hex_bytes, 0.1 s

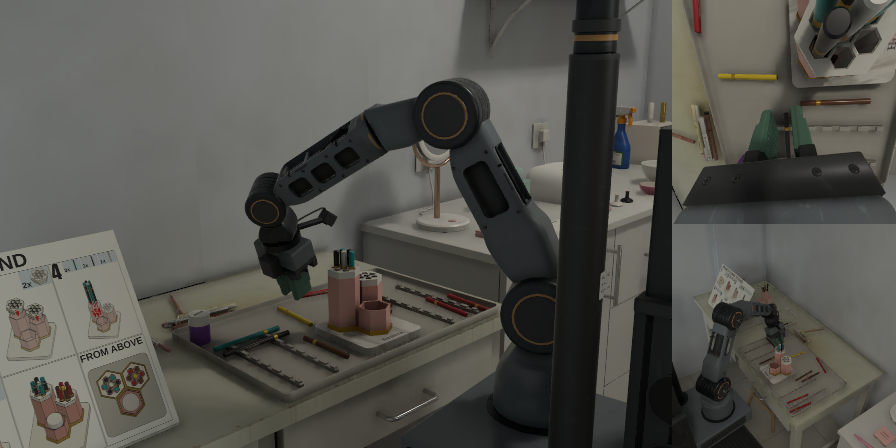R -82 432 1245, 18 93 33, 74 10 -67, 20. Base. Camera 537, -1 25 97, 100 2 0

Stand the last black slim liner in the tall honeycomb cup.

7D97EC8547D3737838C9E800800800
